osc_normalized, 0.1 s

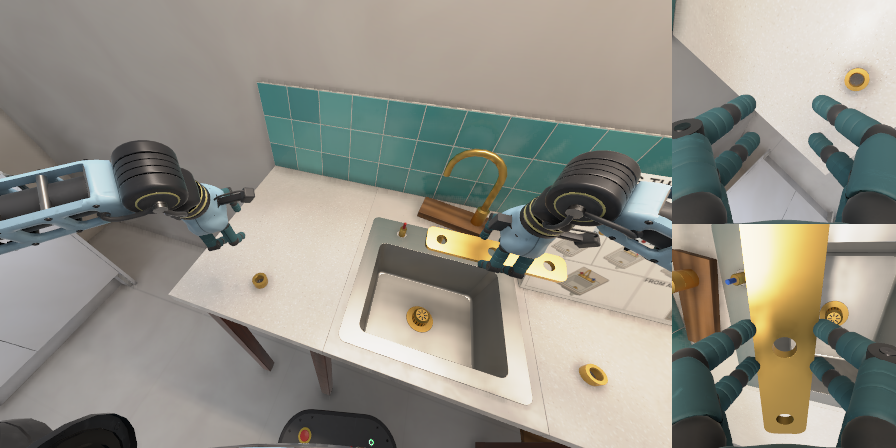R 436 -285 1039, 27 -4 -96, -93 22 -28, 44, tips 18 -29 131, 19 31 130, -19 31 130, -19 -30 131. L 452 252 1058, 46 3 -89, -84 -30 -44, 44, tips 19 30 131, 19 -30 131, -19 -30 131, -19 30 131. Base. Head 4 49. Camera 130 6 1444, 66 5 -75, 8 -100 0

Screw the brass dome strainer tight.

[0.134, -0.023, -0.048, 0.000, 0.000, 0.000, 0.48, 0.000, 0.000, 0.000, 0.000, 0.000, 0.000, 0.000, 0.000, 0.000, 0.000, 0.000, 0.000, 0.000, 0.000, 0.000, 0.000, 0.000, 0.000, 0.21, 0.000, 0.000, 0.000, 0.000, 0.000, 0.000, 0.000, 0.000, 0.000, 0.000, 0.000, 0.000, 0.000, 0.000, 0.000, 0.000, 0.000]
